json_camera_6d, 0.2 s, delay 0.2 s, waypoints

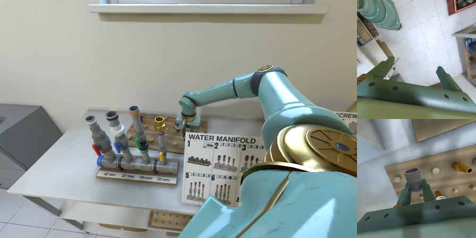R 48 86 735, 0 77 64, -98 -11 14, 27. L -522 333 -225, 0 77 64, -70 46 -55, 110. Base. Head -46 40. Camera 640, 0 -77 -64
{"right": {"position": [0.048, 0.086, 0.735], "rotation": [-0.176, 0.632, -0.755, -0.984, -0.110, 0.138], "gripper": 0.027}, "left": {"position": [-0.522, 0.333, -0.225], "rotation": [0.717, 0.446, -0.535, -0.697, 0.461, -0.550], "gripper": 0.110}, "base": [0.000, 0.000, 0.000], "head": [-0.800, 0.698]}

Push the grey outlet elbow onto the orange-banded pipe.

{"right": {"position": [0.023, 0.021, 0.658], "rotation": [-0.176, 0.628, -0.758, -0.984, -0.106, 0.141], "gripper": 0.000}, "left": {"position": [-0.522, 0.333, -0.225], "rotation": [0.718, 0.448, -0.534, -0.697, 0.461, -0.549], "gripper": 0.110}, "base": [0.000, 0.001, 0.000], "head": [-0.800, 0.698]}
